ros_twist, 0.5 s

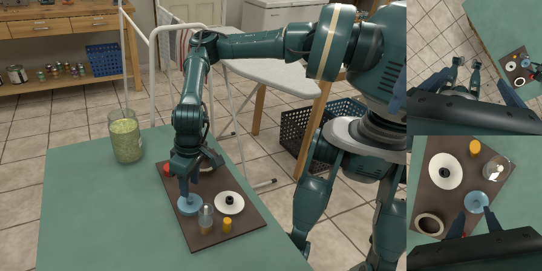R 349 -454 78, 0 -1 -100, 100 -5 0, 42. L 350 -44 402, 0 0 -100, 0 -100 0, 110. Base. Camera 794 -226 598, -75 -32 -58, -40 92 1

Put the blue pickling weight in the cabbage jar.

right_twist: {linear: {x: 0.006, y: 0.005, z: -0.018}, angular: {x: 0.00, y: 0.00, z: 0.00}}
right_gripper: {position: 0.042}
left_twist: {linear: {x: 0.000, y: 0.000, z: 0.000}, angular: {x: 0.00, y: 0.00, z: 0.00}}
left_gripper: {position: 0.110}
cmd_vel: {linear: {x: 0.000, y: 0.000}, angular: {z: 0.000}}
